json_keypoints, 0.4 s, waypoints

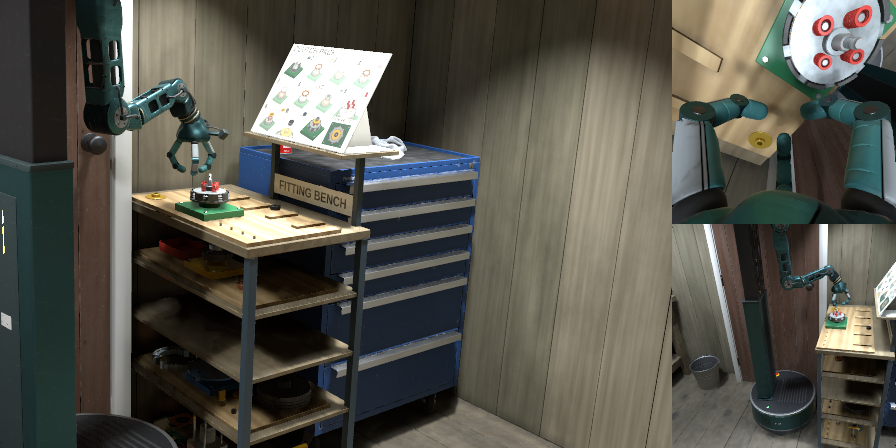R 422 68 948, 0 -1 -100, -100 7 0, 41, tips 0 -29 137, 25 15 137, -25 14 137. Base. Camera -1072 -1739 1395, 74 63 -24, 66 -75 6
{"arm": {"points": [422.4, 69.3, 1068.1, 453.0, 66.4, 948.1, 391.9, 70.5, 948.1], "thumb": [0.0, -29.0, 136.8], "index": [25.1, 14.5, 136.7], "middle": [-24.9, 14.4, 136.8]}, "base": [0.0, 0.0, 0.000]}

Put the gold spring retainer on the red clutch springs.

{"arm": {"points": [413.8, 215.8, 1000.2, 442.0, 226.5, 880.1, 384.5, 205.1, 880.4], "thumb": [0.0, -29.2, 137.4], "index": [25.3, 14.4, 136.6], "middle": [-25.1, 14.3, 136.7]}}
